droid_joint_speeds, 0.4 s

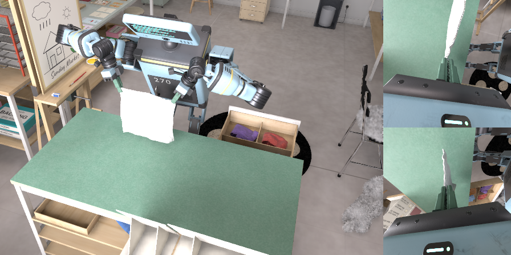R joints 155 50 -100 118 -54 78 -21, 401 -152 1104, 1 32 -95, -100 3 0, 3. L joints 123 46 -62 117 114 -88 -15, 409 115 1108, 0 -47 -88, -100 3 -2, 3. Torso joints 387. Base. Camera 1673 529 2019, -76 -20 -63, -28 96 4

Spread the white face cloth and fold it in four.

[-0.38, 0.06, 0.15, 0.13, -0.31, -0.06, 0.09, 1.00, -0.14, 0.00, -0.13, 0.09, -0.21, 0.04, -0.01, 1.00, -0.001, 0.000, 0.000, 0.000]
